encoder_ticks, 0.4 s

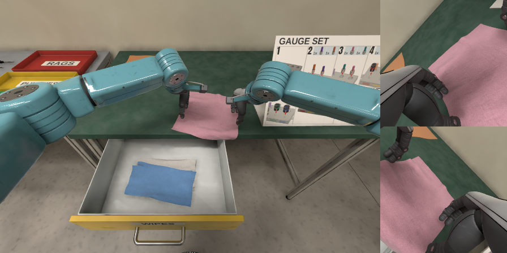R joints 86 40 -83 102 49 -75 65, 577 -165 903, -5 0 -100, 100 0 -5, 46, tips 15 16 124, 21 77 125, 4 78 125. L joints 89 12 -83 73 55 -75 58, 612 25 897, -15 1 -99, -98 10 15, 47, tips 15 -16 124, 21 -78 126, 4 -78 126. Torso joints 260. Base. Head 0 49. Camera 166 0 1311, 66 0 -75, 0 -100 0
3031,2502,1106,3208,2608,1197,2789,46,15,16,124,21,77,125,4,78,125,3061,2185,1100,2880,2674,1195,2704,47,15,-16,124,21,-78,126,4,-78,126,260,0,0,2048,2048,2602

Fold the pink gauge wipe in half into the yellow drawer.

3030,2500,1105,3201,2609,1201,2785,47,15,16,124,21,78,126,4,78,125,3060,2181,1099,2870,2675,1198,2699,47,15,-16,124,21,-78,126,4,-78,125,260,-73,16,2049,2048,2602
